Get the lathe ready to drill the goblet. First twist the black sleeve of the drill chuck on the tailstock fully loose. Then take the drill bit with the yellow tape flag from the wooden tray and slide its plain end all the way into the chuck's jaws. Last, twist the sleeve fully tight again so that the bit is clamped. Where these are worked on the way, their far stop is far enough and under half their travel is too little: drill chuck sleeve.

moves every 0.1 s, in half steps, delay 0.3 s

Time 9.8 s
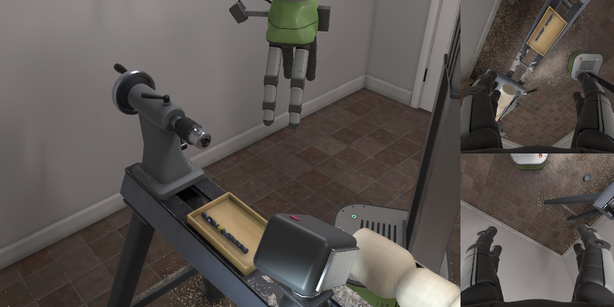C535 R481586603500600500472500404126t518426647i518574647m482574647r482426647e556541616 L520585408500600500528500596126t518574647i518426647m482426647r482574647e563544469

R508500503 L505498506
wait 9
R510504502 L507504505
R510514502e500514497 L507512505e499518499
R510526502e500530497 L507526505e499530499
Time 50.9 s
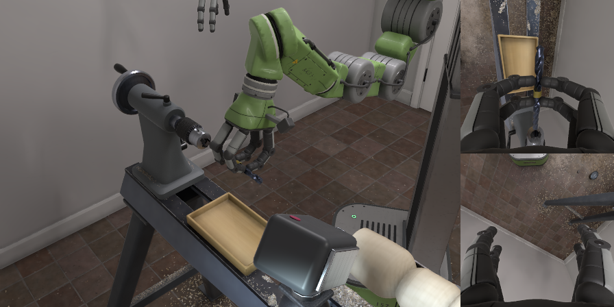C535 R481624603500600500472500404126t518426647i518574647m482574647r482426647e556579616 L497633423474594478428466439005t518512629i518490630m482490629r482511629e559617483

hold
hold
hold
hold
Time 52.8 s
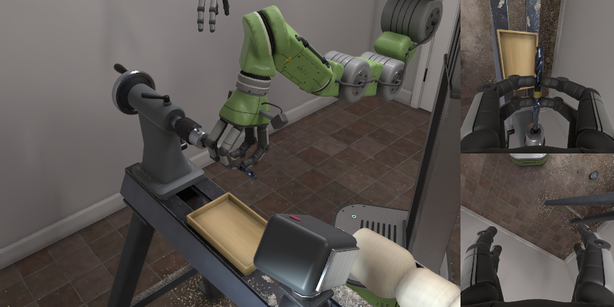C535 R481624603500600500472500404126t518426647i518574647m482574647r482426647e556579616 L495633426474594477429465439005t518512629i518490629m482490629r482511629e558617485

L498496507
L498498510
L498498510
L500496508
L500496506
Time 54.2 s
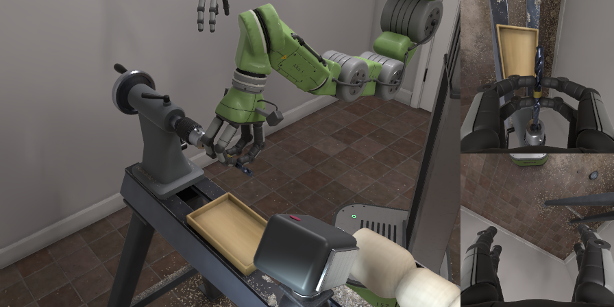C535 R481624603500600500472500404126t518426647i518574647m482574647r482426647e556579616 L493633428474594477429465439005t518512629i518490629m482490629r482511629e557617486

L492498515
L494496514
L495496512
L497496511
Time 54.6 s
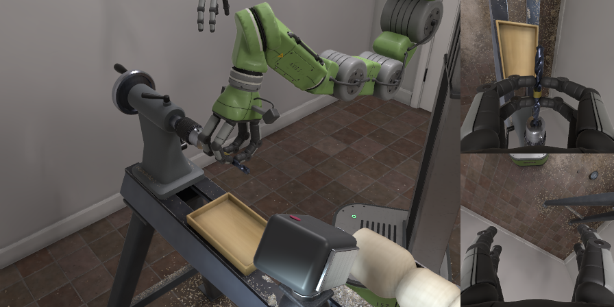C535 R481624603500600500472500404126t518426647i518574647m482574647r482426647e556579616 L492633430474594477429465439005t518512629i518490629m482490629r482511629e556617487

L498498510
L500496508
hold
L501496504
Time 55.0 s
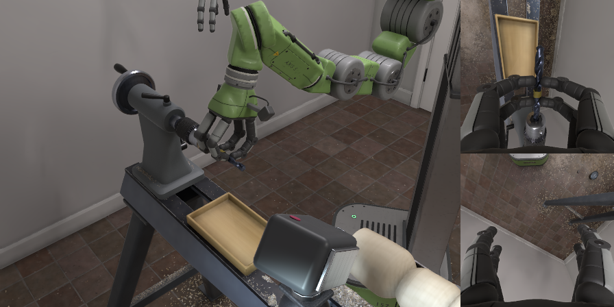C535 R481624603500600500472500404126t518426647i518574647m482574647r482426647e556579616 L490633432474594477429465439005t518512629i518490629m482490629r482511629e555617488

hold
hold
L503498503t500493496i500510494m500512493r500488493
Lt500498499i500504498m500505498r500495498
L501498501t500501500i500499500m500500501r500500501
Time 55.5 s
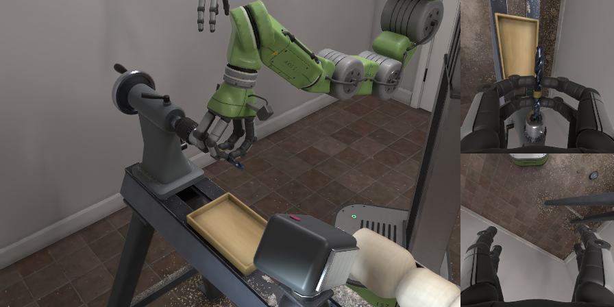C535 R481624603500600500472500404126t518426647i518574647m482574647r482426647e556579616 L490633432474594477429465439005t518512629i518490629m482490629r482511629e555617489

Lt500501500m500499500r500501500
L506494503t500502499i500498499m500499499r500501499
L507490505t500503500i500498500m500498499r500502499
L507484505t500506500i500493500m500494499r500506499
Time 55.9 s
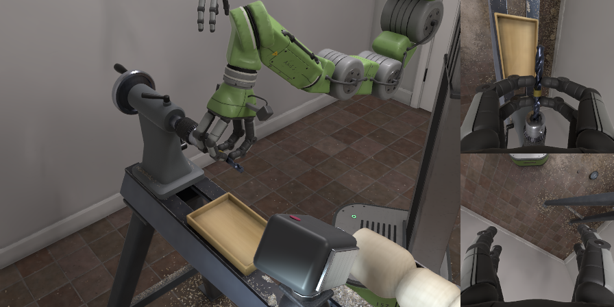C535 R481624604500600500472500404126t518426647i518574647m482574647r482426647e556579616 L489633432474594477429465439007t518513629i518489630m482488631r482512630e554617488

L508478506t500511502i500488501m500488501r500511501
L511470509500500497500t500515501i500483501m500484501r500516501
L511460515t500516506i500481506m500482506r500518506
L501452528502500493500t500513509i500484509m500484509r500516509
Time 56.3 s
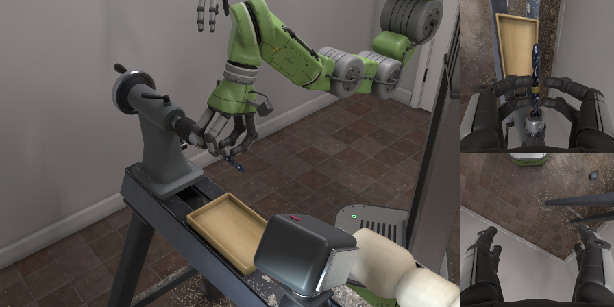C535 R481624604500600500472500404126t518426647i518574647m482574647r482426647e556579616 L490631433474594477429465439016t518517629i518485630m482484629r482516629e555616489

L489450542503500492500i500489508m500489508r500511508e485432519
L470462554503502489500
L454482563503502489500
L446504562503500489500t501502501r500500501
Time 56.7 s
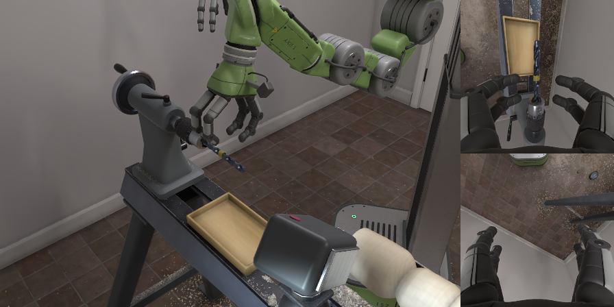C535 R481624603500600500472500404126t518426647i518574647m482574647r482426647e556579616 L490622437478595478427469439056t518536637i518464637m482464637r482536637e554609490

L445520555503500492500t501501500
L454534542502500496500
L467540527500500497500t500500501
L481538515t500501501
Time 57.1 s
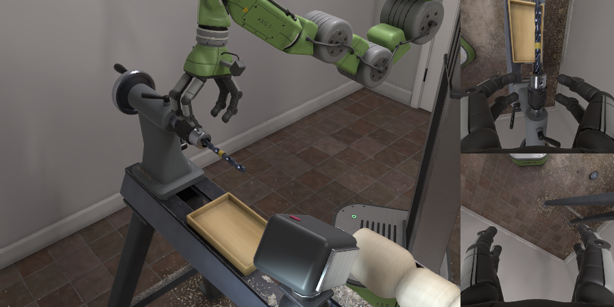C535 R481624604500600500472500404126t518426647i518574647m482574647r482426647e556579616 L480620449486597480425477438062t518538640i518461640m482461640r482539640e548598496

L490532507500502500500
L497524503
L500516503
L501512501
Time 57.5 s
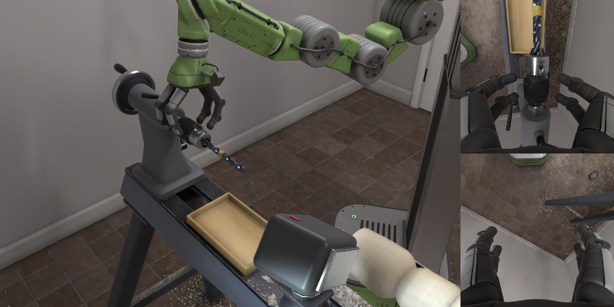C535 R481624603500600500472500404126t518426647i518574647m482574647r482426647e556579616 L473629454488597481424479438062t519539640i518461640m482461640r482539640e542602499

L503510500
L504504499
hold
hold
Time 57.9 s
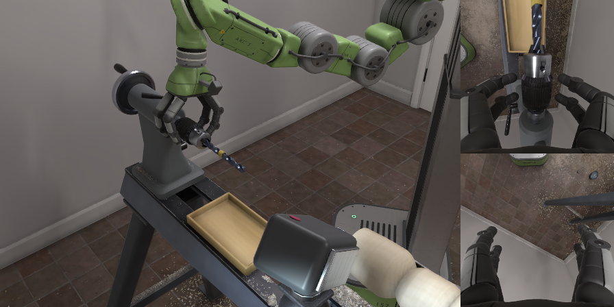C535 R481624603500600500472500404126t518426647i518574647m482574647r482426647e556579616 L472633454488597481424479439062t519539640i518461640m482461640r482539640e541605499

hold
Lt500496495i500505493m500506493r500495493
L504496504501498499500t500495492
Li500505493m500505493r500496493
L506498503t500498497i500505496m500504496r500496496
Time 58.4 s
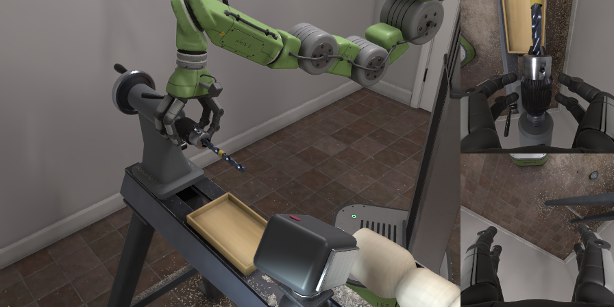C535 R481624603500600500472500404126t518426647i518574647m482574647r482426647e556579616 L472633454488597481424479439062t519539640i518461639m482461640r482539640e541606499

Lt500499499i500505498m500504498r500495498
Lt500498499i500505499m500504499r500495499
Lt500498498i500505500m500505500
Lt500497498i500502499m500505499
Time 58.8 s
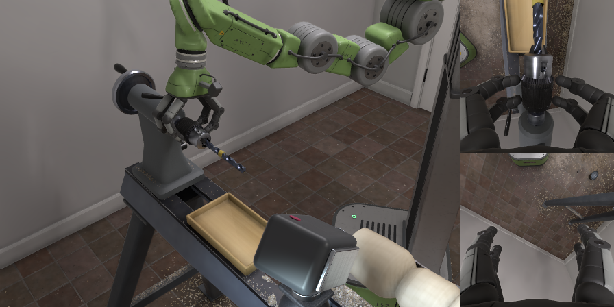C535 R481624603500600500472500404126t518426647i518574647m482574647r482426647e556579616 L472633454489598482424480438049t519534633i518468631m482468631r482532632e541605499

L504496502498500504500t500496499i500500499m500500499r500499499
L504496502494500508500
L504496502489500512500t500495500
L504498502488500516500t500497499i500505498m500506498r500495498
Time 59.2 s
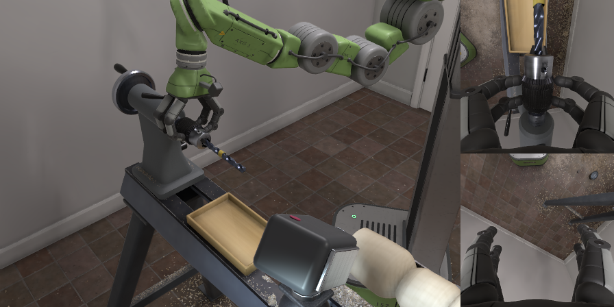C535 R481624603500600500472500404126t518426647i518574647m482574647r482426647e556579616 L472633454489598482424479438044t519531631i518471631m482472631r482529631e541605499

L504498502482500522500t500491496i500515494m500516494r500485494
L506498503477500526500t500486493i500523490m500524490r500478490
L504496504477500529500t500484492i500524489m500524489r500476488
L503496503476500530500i500522490
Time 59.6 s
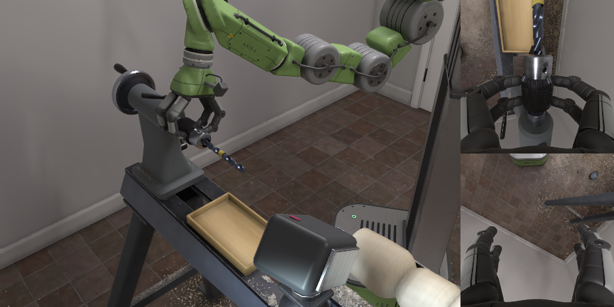C535 R481624603500600500472500404126t518426647i518574647m482574647r482426647e556579616 L472633454479594474427467440041t519528631i518471630m482471630r482528630e543613500

L504496502476500530500m500522490
L506496503476500530500i500522491r500477489
L506496503476500530500
L506496503476500530500
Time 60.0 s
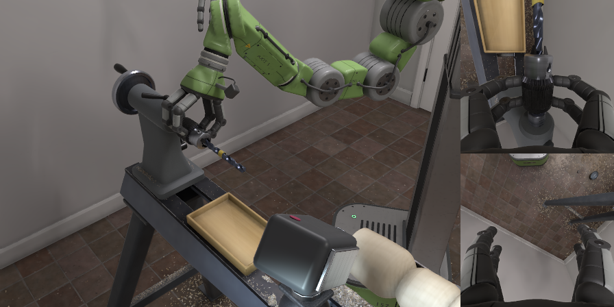C535 R481624603500600500472500404126t518426647i518574647m482574647r482426647e556579616 L471633453460582459436443448038t520528630i518473629m482473629r482527630e548630505

L506496503476498530500
L506496503476498530500
L506496503476500530500
L506496503476500530500
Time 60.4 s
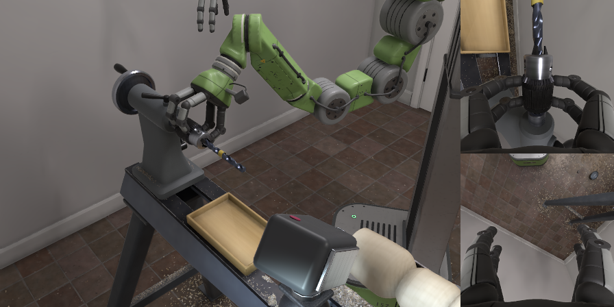C535 R481624603500600500472500404126t518426647i518574647m482574647r482426647e556579616 L471633453444563446451422460038t520528631i518473629m482473629r482527630e555646509

L506498503477500531500
L506498503477500531500
L506498503476500530500
L506498503476498530500
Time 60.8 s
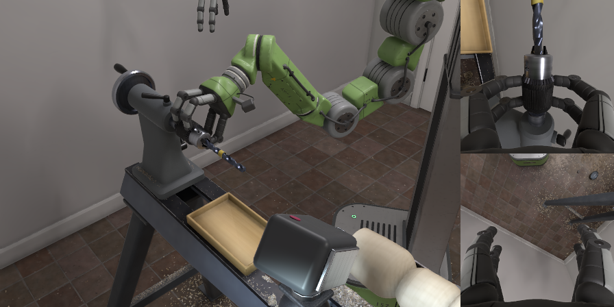C535 R481624603500600500472500404126t518426647i518574647m482574647r482426647e556579616 L470632453433539437470408475038t520528631i518473629m482473629r482527630e562659514

L506498503476498530500
L506498503474500531500
L507498502474500531500
L507498502477500531500
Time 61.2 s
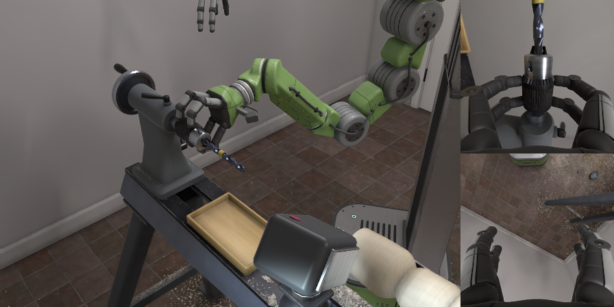C535 R481624603500600500472500404126t518426647i518574647m482574647r482426647e556579616 L470631453428513432490401492038t520528631i518473629m482473629r482527630e571670519

L507498502476498530500
L507498499476498530500
L507498502477500529500t499484491m500523491
L507498502479500527500
